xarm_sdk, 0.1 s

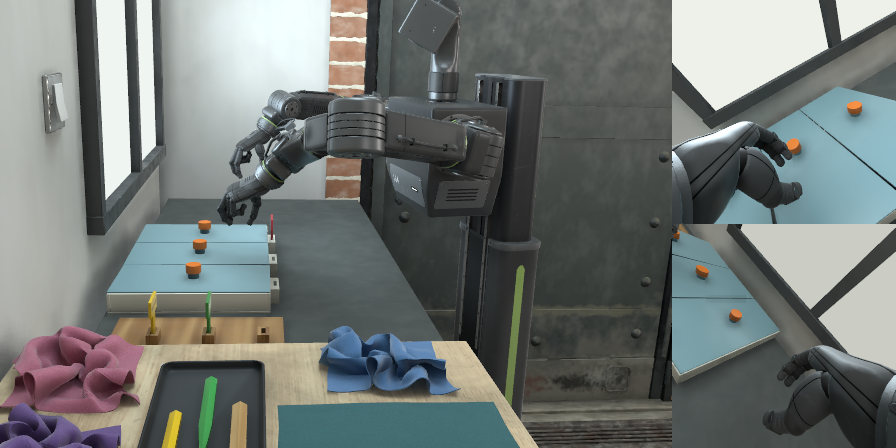R 410 -399 152, 0 1 -100, 99 10 0, 39, tips 13 13 104, 20 65 105, 6 66 105, -9 34 55, -18 33 50. L 487 -24 124, 3 -29 -96, -98 19 -8, 28, tips 12 -19 104, 20 -60 105, 5 -60 106, -8 -34 56, -18 -33 50. Base. Camera 694 1467 501, -26 -93 -25, -96 26 3
right.set_servo_cartesian([410.0, -398.8, 152.1, 179.8, -0.3, 95.8])
right.set_gripper_position(416)
right.move_thumb(12.9, 13.5, 104.4)
right.move_index(20.0, 65.3, 105.5)
right.move_middle(5.7, 65.7, 105.2)
right.move_ring(-8.7, 33.9, 55.2)
right.move_little(-18.2, 33.0, 49.7)
left.set_servo_cartesian([486.9, -23.5, 123.8, -175.1, -16.0, -102.2])
left.set_gripper_position(297)
left.move_thumb(12.3, -19.1, 104.4)
left.move_index(19.8, -59.7, 105.3)
left.move_middle(5.0, -59.9, 105.6)
left.move_ring(-8.4, -33.5, 55.7)
left.move_little(-18.3, -32.9, 49.7)
base.move(0.0, 0.0, 0.0)

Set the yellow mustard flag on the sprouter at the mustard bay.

right.set_servo_cartesian([410.1, -398.8, 152.2, 179.8, -0.3, 95.8])
right.set_gripper_position(417)
right.move_thumb(13.0, 13.3, 104.4)
right.move_ring(-8.8, 33.8, 55.2)
right.move_little(-18.0, 33.0, 49.4)
left.set_servo_cartesian([516.2, 27.4, 125.4, -175.3, -13.1, -101.6])
left.set_gripper_position(295)
left.move_thumb(11.9, -19.0, 104.4)
left.move_index(19.2, -59.4, 105.3)
left.move_middle(5.0, -60.0, 105.6)
left.move_ring(-8.5, -33.5, 55.7)
left.move_little(-17.9, -33.0, 49.0)
